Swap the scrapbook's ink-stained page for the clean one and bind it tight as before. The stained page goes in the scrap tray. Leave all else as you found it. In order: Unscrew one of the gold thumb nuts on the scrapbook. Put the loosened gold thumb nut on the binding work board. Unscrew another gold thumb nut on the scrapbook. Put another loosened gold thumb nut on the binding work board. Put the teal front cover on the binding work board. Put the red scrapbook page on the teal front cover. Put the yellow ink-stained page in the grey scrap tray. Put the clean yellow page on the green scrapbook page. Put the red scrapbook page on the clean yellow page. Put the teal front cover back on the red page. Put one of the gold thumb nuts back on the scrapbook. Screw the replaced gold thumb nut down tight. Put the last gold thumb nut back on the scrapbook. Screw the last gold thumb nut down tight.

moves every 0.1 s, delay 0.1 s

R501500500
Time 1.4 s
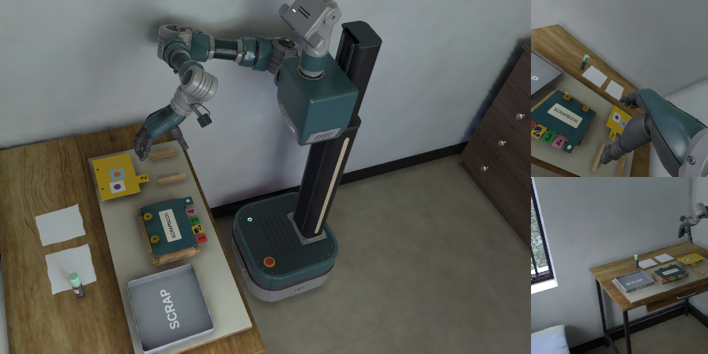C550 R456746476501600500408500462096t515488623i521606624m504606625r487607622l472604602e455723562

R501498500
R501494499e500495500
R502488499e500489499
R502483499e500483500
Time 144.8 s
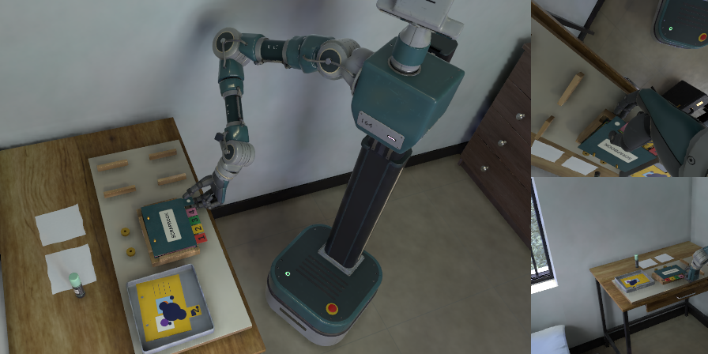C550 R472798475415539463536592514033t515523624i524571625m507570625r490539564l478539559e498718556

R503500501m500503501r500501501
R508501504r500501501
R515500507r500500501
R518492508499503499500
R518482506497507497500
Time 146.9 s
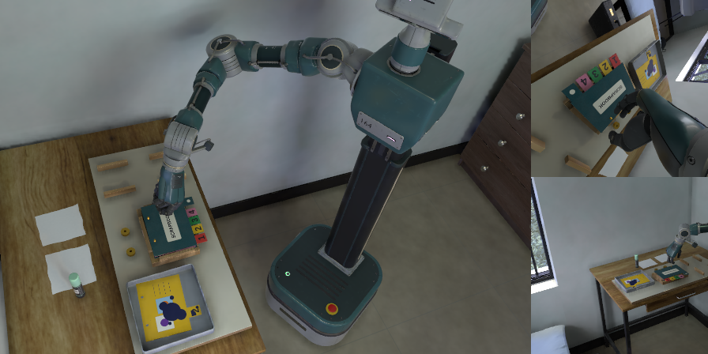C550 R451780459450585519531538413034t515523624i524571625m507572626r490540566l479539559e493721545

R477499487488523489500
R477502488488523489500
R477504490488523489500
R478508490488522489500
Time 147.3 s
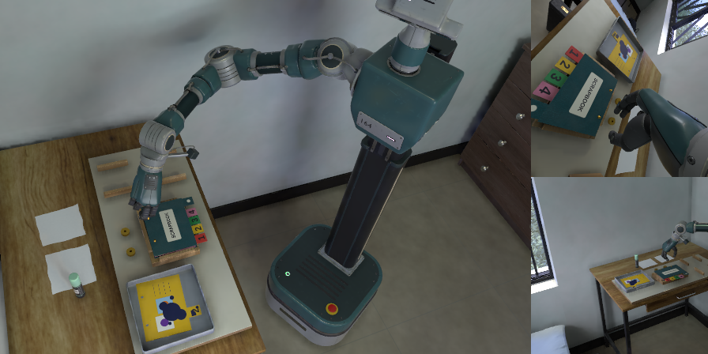C550 R441781454473595517504519402034t515523624i524571625m507572626r490540566l479539559e493725538

R478511491489522489500
R479515492489522490500
R480521493489521491500
R483526495491519491500
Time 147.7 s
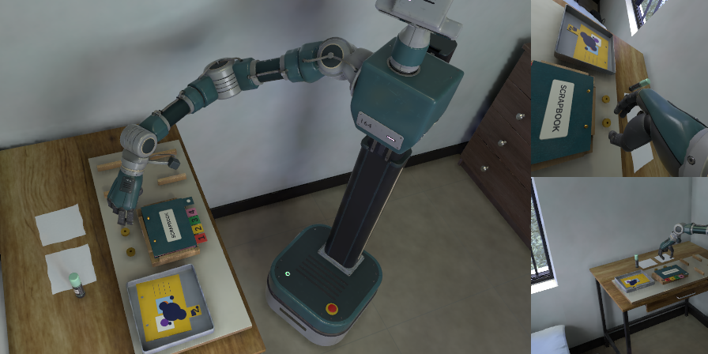C550 R433786450491599508477506403034t515523624i524571625m507572626r490540566l479539559e493729533

R490526497494512494500
R497522498
R501514500500501501500
R502506500
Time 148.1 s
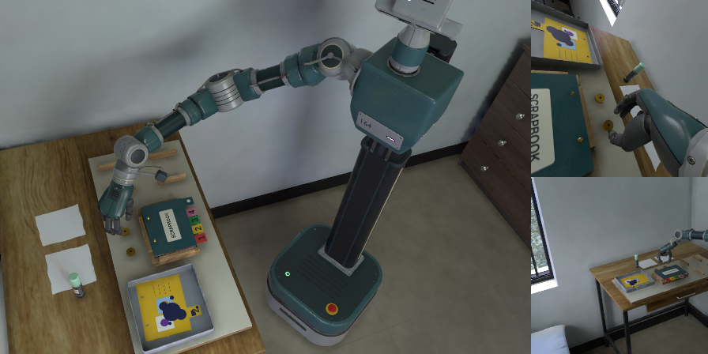C550 R428798448501600499460500408034t515523624i524571625m507572626r490540566l479539559e495735525

hold
hold
R502499501
hold
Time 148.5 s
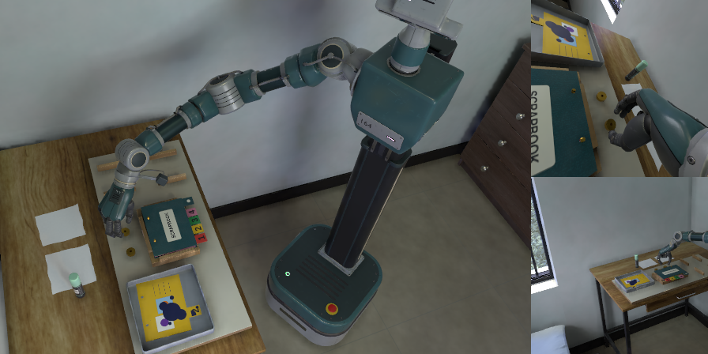C550 R428799448501600500460500409034t515523624i524571625m507572626r490540566l479539559e496735525

R502500501
R502505501
R502511501499500500500
R502512500
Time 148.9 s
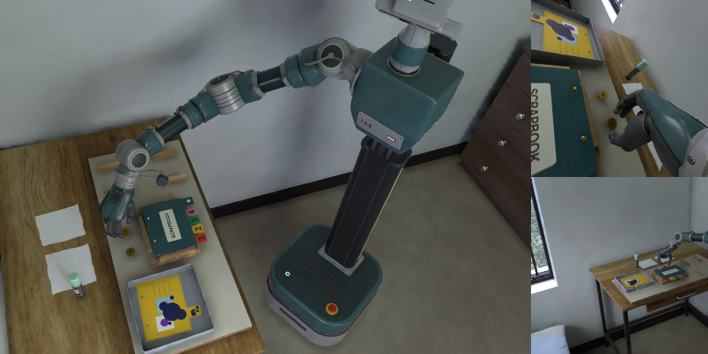C550 R428801448501600499460500409034t515523624i524571625m507572626r490540566l479539559e496736525

R502510500
R502506500
R502503500
hold
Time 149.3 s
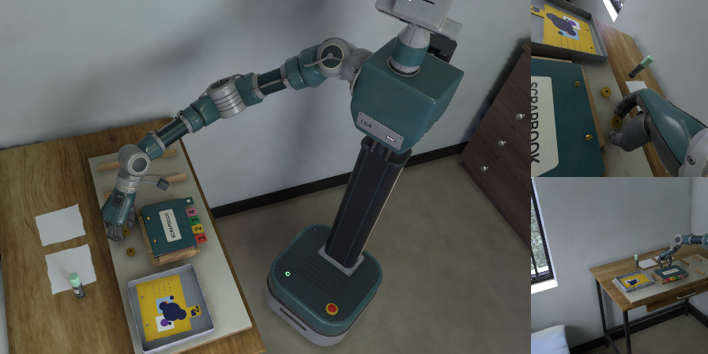C550 R428804448501600499460499409034t515523624i524571625m507571626r490540566l479539559e497738524

hold
Rt500504500i500495500m500495500
hold
Ri500495500m500494500
Rt500503500i500495500m500495500
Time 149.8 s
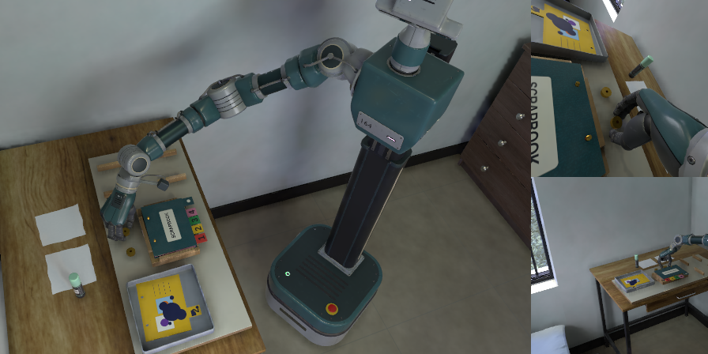C550 R428804448501600499460499409026t515526624i524567625m507567625r490540566l479539559e497738523

Rt500503500i500495500m500495500
Rt500503500i500495500m500495500
Rt500499500i500494500m500495500
Rt500502499i499498499m500499499
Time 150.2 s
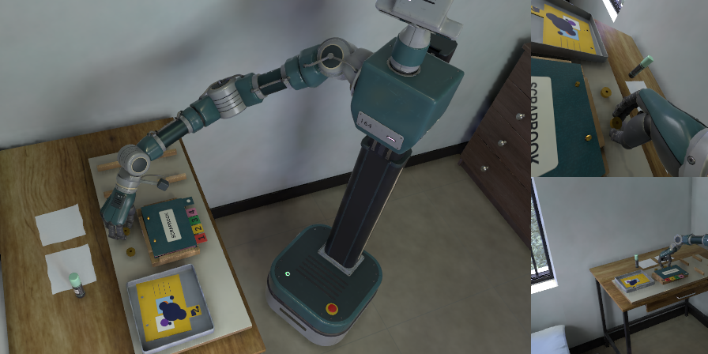C550 R428804448501600498460499409020t515527624i524562626m507562626r490540566l479539559e497738523

Rt501508498i499498498m500498498r500501498l500500498
Rt501511498r500500497l501500497
R501496501i500497499
R501490500t500508498m499497499r500500497l501501497
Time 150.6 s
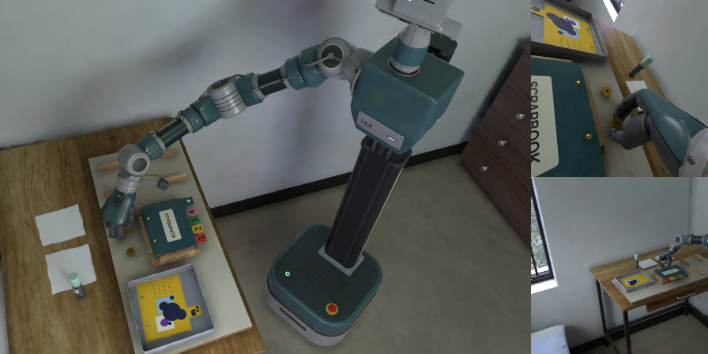C550 R428804448501600499459499409019t515528624i524563625m507562625r491540564l479539557e497738524

R502480500i499495499r500500497
R504471500l500500498
R511470505r500500497l500500498
R524475511
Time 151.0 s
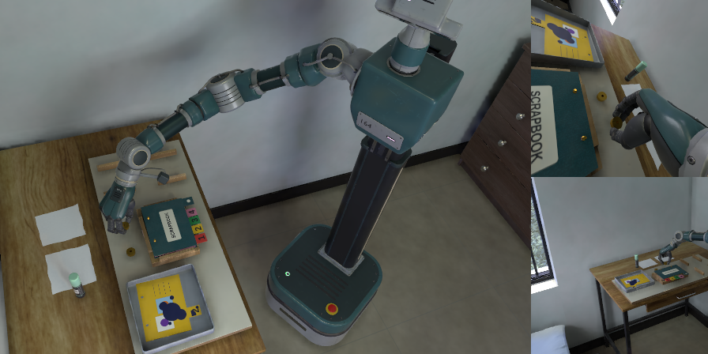C550 R429796449501600499460499409019t515529624i524563625m506562625r491540560l479540555e496735527

R532484515r499501497l500501498e503488537
R533492514
R526499511
R518504507r500501499l500501498
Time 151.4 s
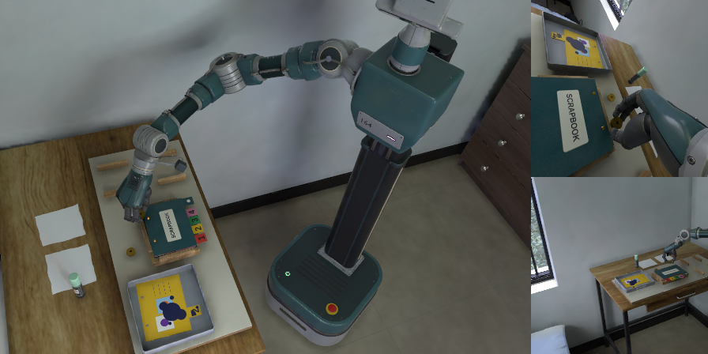C550 R442791455500600499459499409019t515529624i524563625m506562625r490541557l478541552e498730544

R510504504
hold
Rr500501499
hold
hold
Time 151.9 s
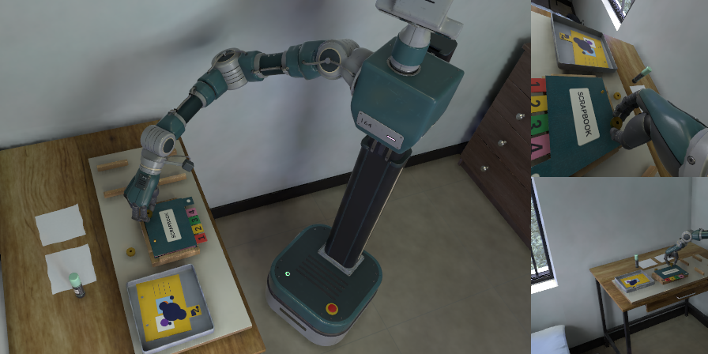C550 R444792456501600499459499409019t515529624i524563625m506562625r490542556l478542551e498729546

R501500500
R501502500
R501503499
R501503499
R501503500
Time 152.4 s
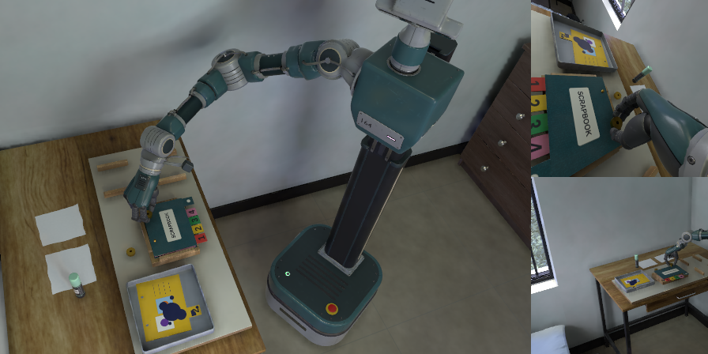C550 R444793456501600499459499409019t515529624i524563625m506562625r490542556l478542551e498730545

R501503500
R502502500
hold
hold
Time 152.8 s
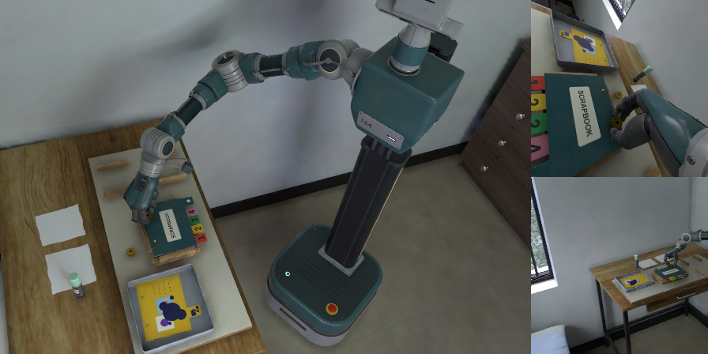C550 R444794456501600499459499409019t515529624i524563625m506562625r490542556l478542551e499731545

Rt500505499i500497499m500498499r500501500
Rt500502500i500499500m500499500
Rt500499500i500501500m500501500r500499500
Rt500499500i500501500m500501500r500499500
Rt500498500i500502500m500502500
Rt500498500i500502500m500502500
Rm500502500
Rt501500500i500503500m500503500r500500501l500499501
R501499500t501500500m500503500r500498503l501497503
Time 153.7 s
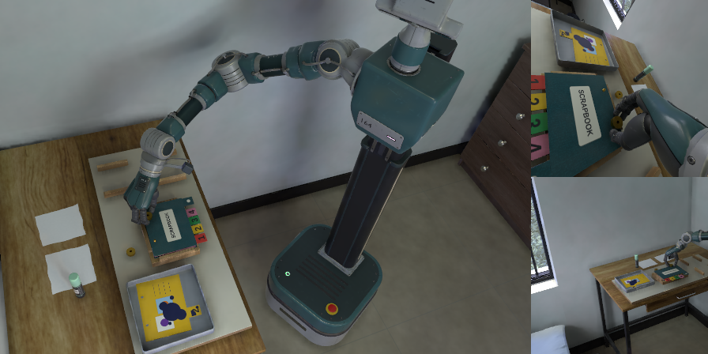C550 R444794456501600499459499409025t515526624i524566625m506565625r490542556l478542551e499731545

Rt500500501r500499506l500499504
Rm501502500r500499504l500499503
R502499500r500500503l500500505
R504499499r500500502
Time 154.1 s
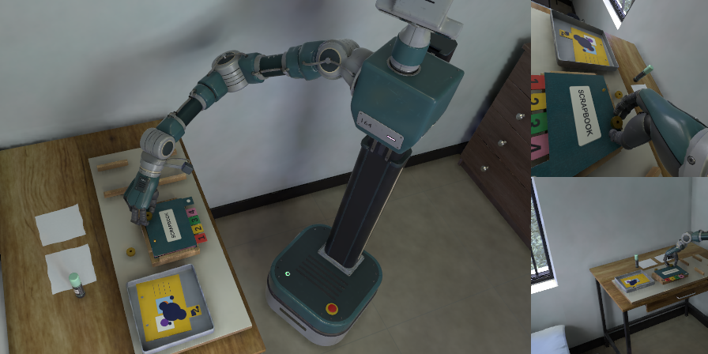C550 R444794456501600499459499409028t515526625i524568625m506568625r490540561l478539555e499731545

R513498496l501500504
R521497494r500500502
R520498500r500500502
R511499508r500500502
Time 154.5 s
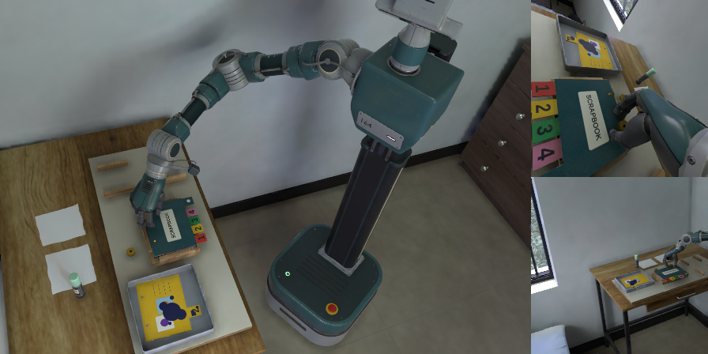C550 R450794454501600499459499409028t515526625i524568625m507568625r490540564l479539559e499730547

R494499512r500500502
R480499511
R472499513m499497500
R472500515m498493499
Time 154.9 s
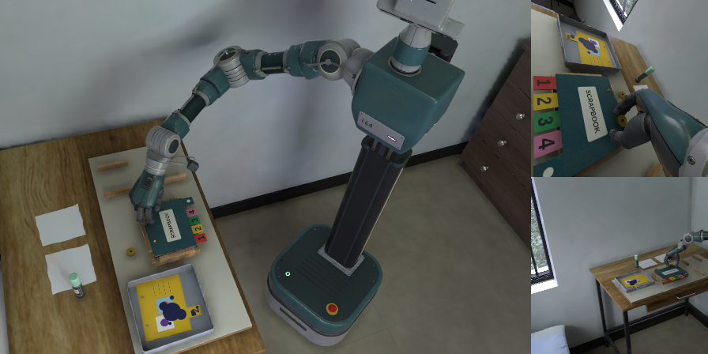C550 R445794458501600499460499408031t515526625i524569625m508574626r490540566l479539559e499729548

R480500507m499495499
R490500494i498493499m500499500
R499499482i499498500
R503499479m500501500
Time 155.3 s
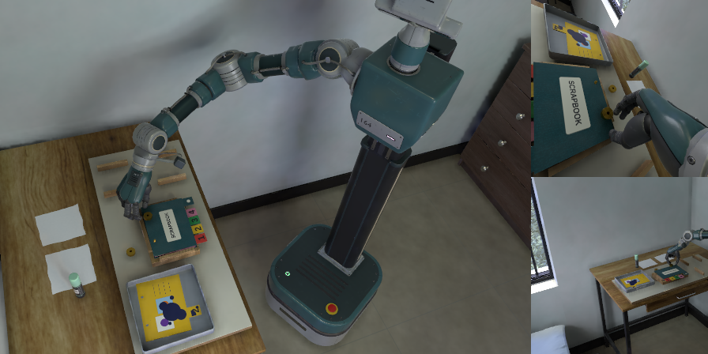C550 R438794457501600499459499409027t515526625i523568625m506568625r490540566l479539559e498731543

R510499485i500501500
R517499492
R520499493t502500499
R522499490
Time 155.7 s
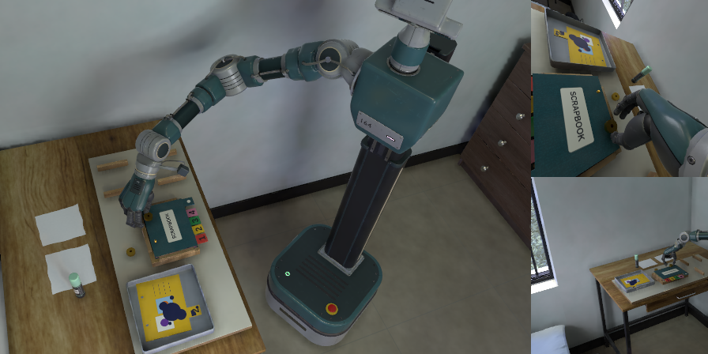C550 R442794453500600499459500409030t510523625i523568625m506568625r490540566l479539559e498732542

R522499496t507504499
R520498506t507508499
R514499514t502503500
R507499515t499501500
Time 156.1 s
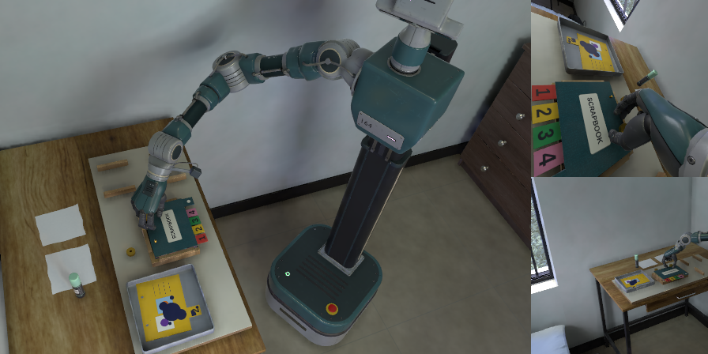C550 R450794454500600499460499409027t517526624i523569625m506568625r490540566l479539559e499730547

R493500513
R479500511t499499500
R472500513
R473500515m499493498
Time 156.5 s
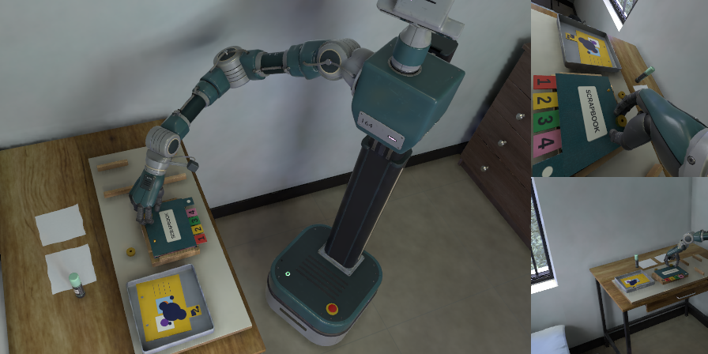C550 R444794458501600498460499408031t515525624i524572626m506571626r490540566l479539559e499729547

R481500507
R490499494i499493499m500499500
R498499482
R503499479i500499500
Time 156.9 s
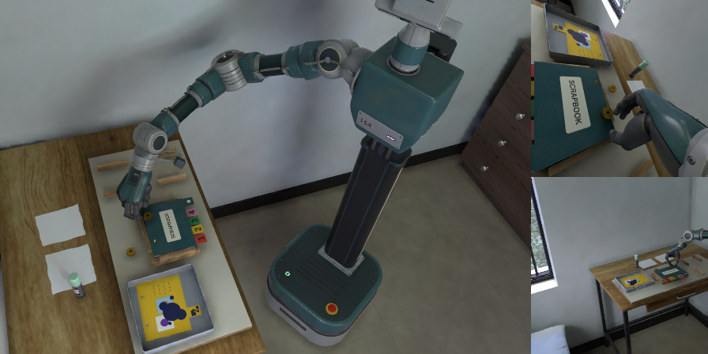C550 R438794459501600499459499409028t515525624i524568625m506568625r490540566l479539559e498730545

R511499484i500501500
R518499491i500501500
R520499493
R521499491t505503500
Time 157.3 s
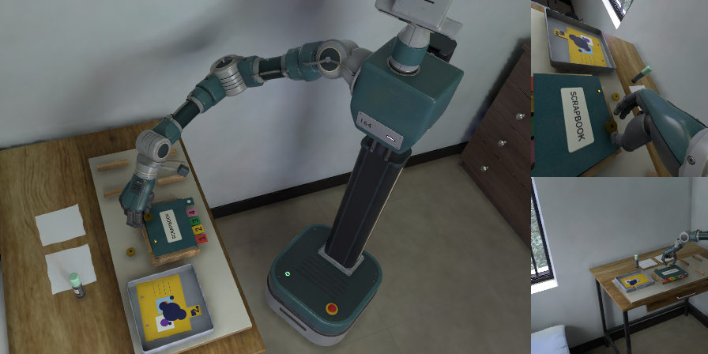C550 R442794453500600499459500409031t510522624i524568625m506568625r490540566l479539559e498732542

R521499496t507506500e501497508
R520499505t506508500
R514499514t501503500
R507499515t499500500
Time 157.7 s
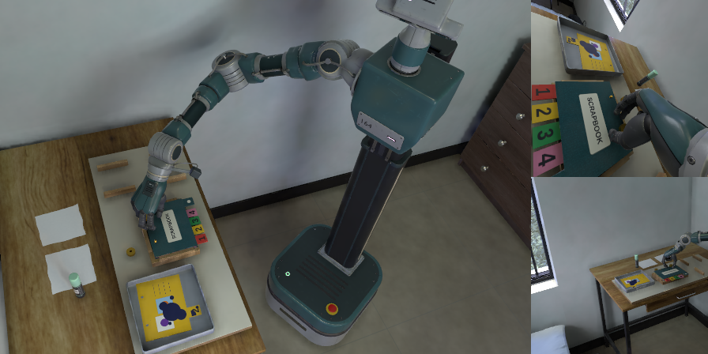C550 R450794454501600499460500409027t517527624i524568625m506568625r490540566l479539559e499730547

R493499513
R480500511
R472500514t499499500
R472500516
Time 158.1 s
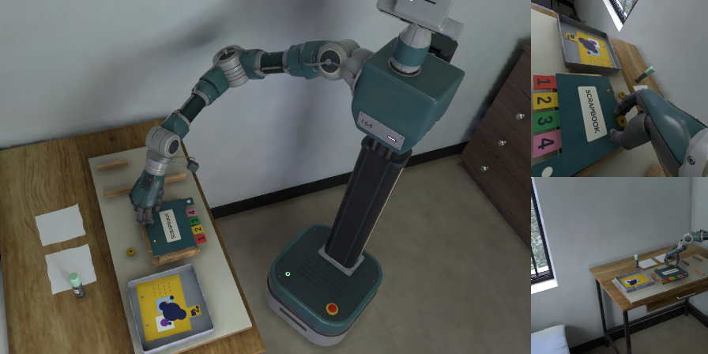C550 R444794458501600498460499408031t516526624i524572626m507571626r490540566l479539559e498729547

R480500507m499496499
R491500494i499493499m500499500
R499499482i500498500
R503498479m500501500
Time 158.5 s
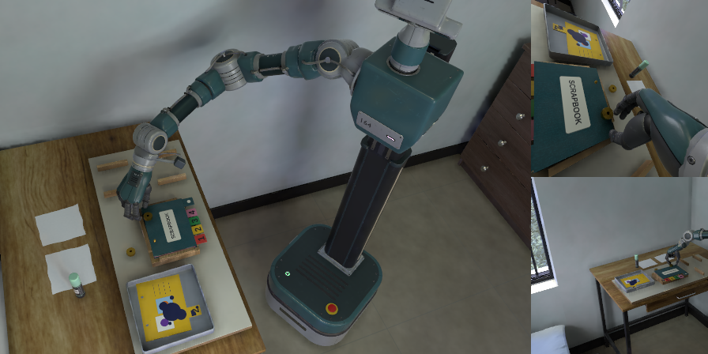C550 R438794458501600499459499409028t515525624i524568625m506568625r490540566l479539559e497730543

R511499484
R517499491
R520499493
R521499490t505502500
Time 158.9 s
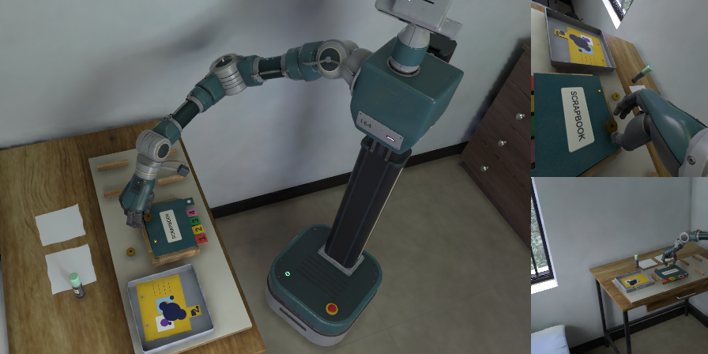C550 R443794453501600499459500409033t510521624i524568625m506569625r490540566l479539559e498731542

R522499496t507505500
R520499505t507508499
R511499508t502503500
R505499505t499500500
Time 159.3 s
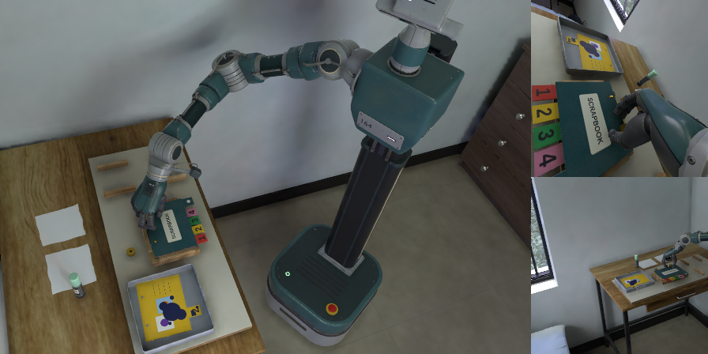C550 R450794453501600499460500409027t517526624i524568625m506569625r490540566l479539559e499731545

hold
R501499500
hold
hold
R504499504
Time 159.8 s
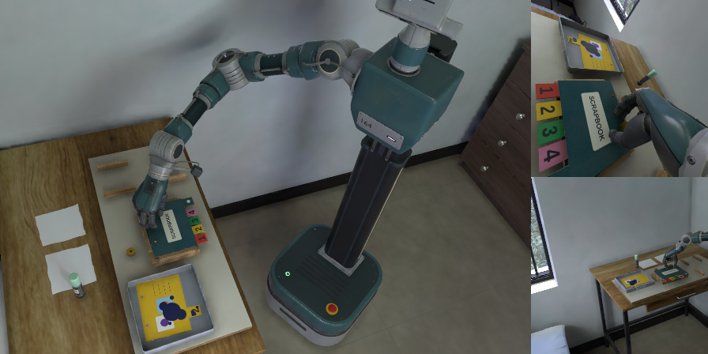C550 R450794453501600499459499409028t515525624i524568625m506569625r490540566l479539559e499730547

R504499509
R492499511
R480500511
R472500513
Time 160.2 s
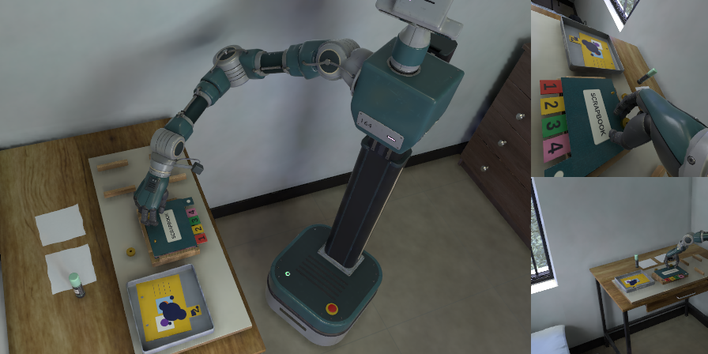C550 R449794456501600499460499409029t515525624i524568625m506570626r490540566l479539559e499729548

R473500515m499494499
R481499506m500496499
R491500493m500499500
R499499482
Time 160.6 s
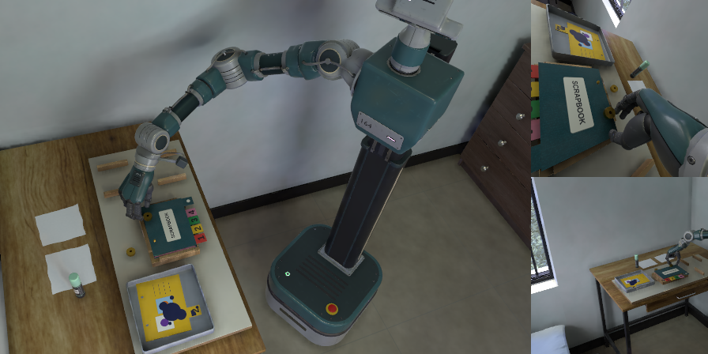C550 R438794460501600499459499409028t515525624i524568626m506568625r490540566l479539559e498730544

R503499480m500501500
R510499485
R517499491
R521499492
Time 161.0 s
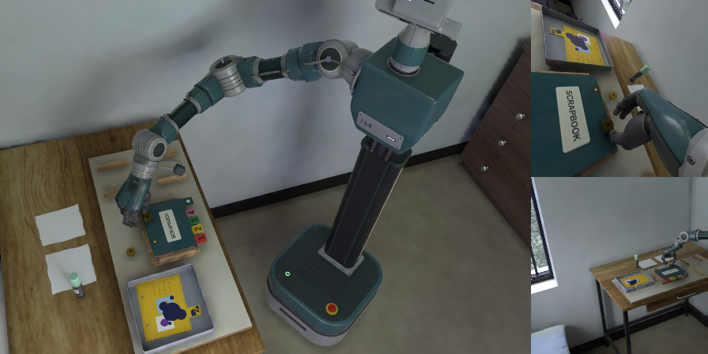C550 R440794453501600499459500409030t511523624i524568625m506568625r490540566l479539559e497732541

R522499490t506503500
R522499496t508506500
R520499505t507509499
R514499514t502504499
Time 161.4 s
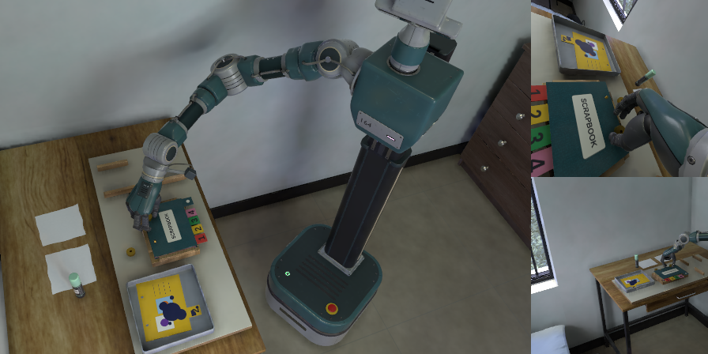C550 R448794451501600499460500408029t516524625i524568625m506568625r490540566l479539559e499731545

R507499516t499500500
R493500513
R480500510
R472500513
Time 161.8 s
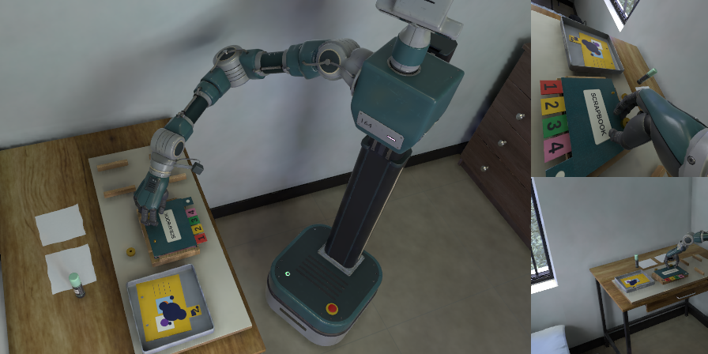C550 R449794456501600499460499409028t516526624i524568625m507570625r490540566l479539559e499729548

R473500515m499495499
R481499506
R491499494m500499500
R499499482
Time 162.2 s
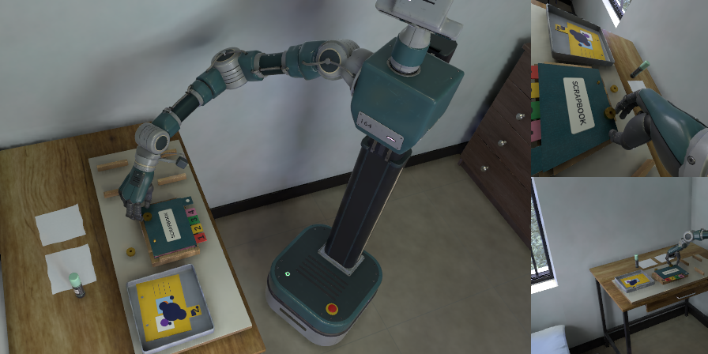C550 R438794460501600499459499409028t515525624i524569626m506568625r490540566l479539559e498730544

R503499479
R510499485
R517499492e500498502
R521499492
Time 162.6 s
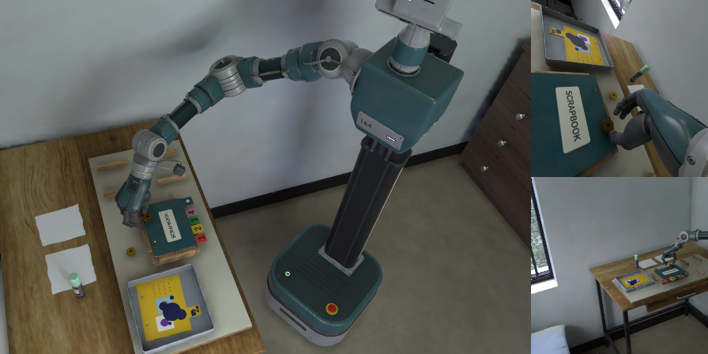C550 R440794453501600499459500409030t512523625i524568625m506568625r490540566l479539559e497731541

R522499489t506503500
R522499495t508506500
R520499506t507509499
R514500515t502503499
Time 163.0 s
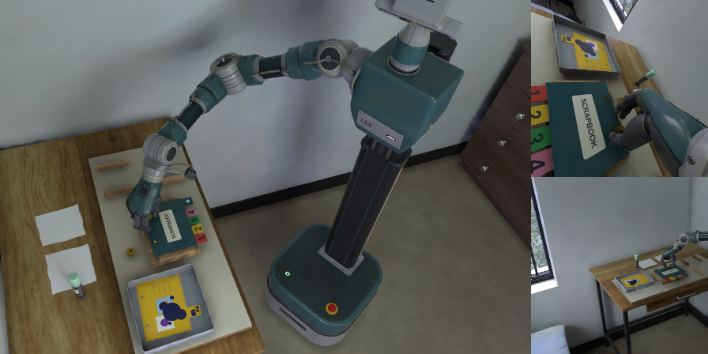C550 R447794450501600499460499409030t515523625i524568625m506568625r490540566l479539559e498731543

R507500516t499500500
R493499513
R480499510t498499500
R472499512500500500500
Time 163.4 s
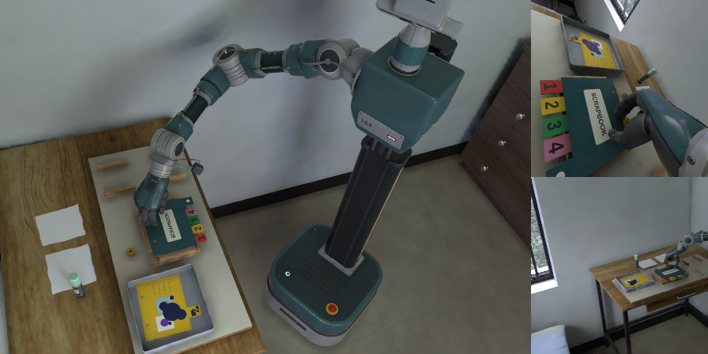C550 R449794456501600499460499408029t516525624i524568625m507571626r490540566l479539559e498728548

R472500515
R481500506m500497499
R491499494
R499499482
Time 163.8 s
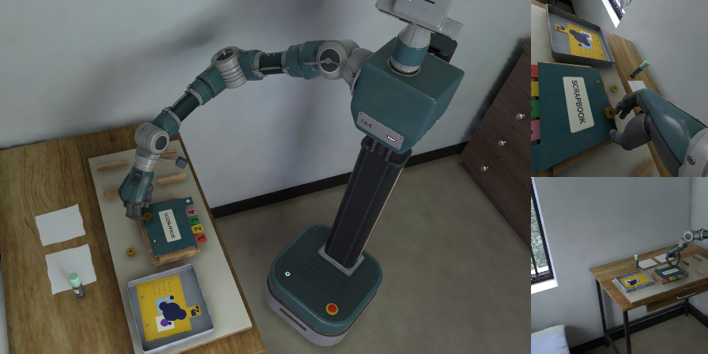C550 R438795460501600498460499409028t515525624i524568626m506568625r490540566l479539559e497729544

R503499479m500501500
R511500485
R517499492
R521499492
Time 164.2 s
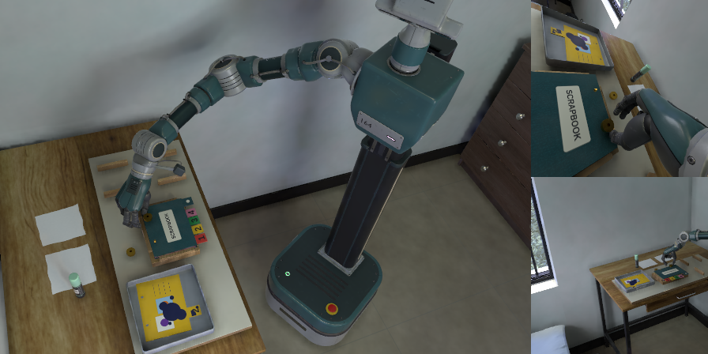C550 R439795453501600499460499409029t513524624i524568625m506569625r490540566l479539559e497731541

R522499489t506502500
R522499495t509506500
R521499505t509510500
R514499515t503504500
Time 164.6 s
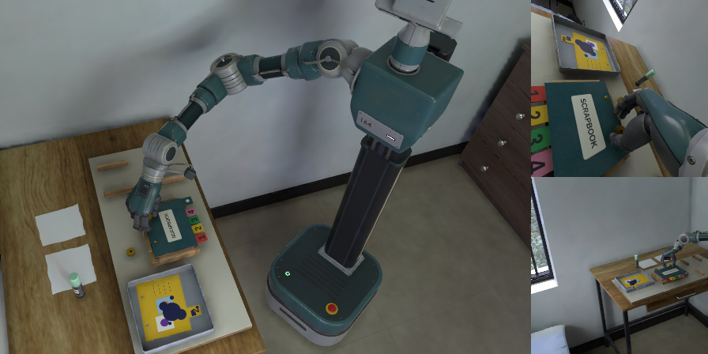C550 R447794451501600499460499408031t514523624i524568625m506569625r490540566l479539559e498731543

R507499516t499500500
R493499513
R480499510t498499500
R472499512
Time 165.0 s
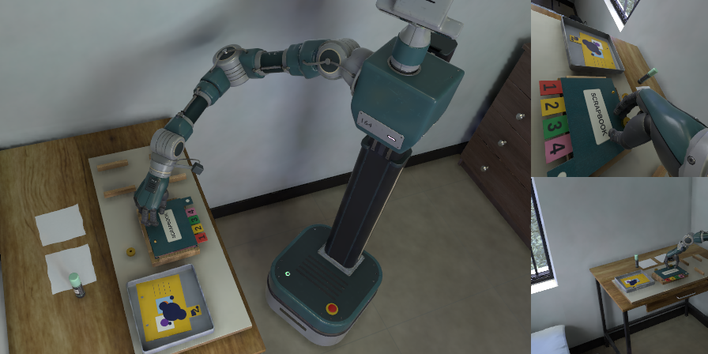C550 R449794456501600498460499408029t516526624i524568625m507572626r490540566l479539559e498728548

R472500515m499494499
R481500506
R491500495m500499500
R498499491
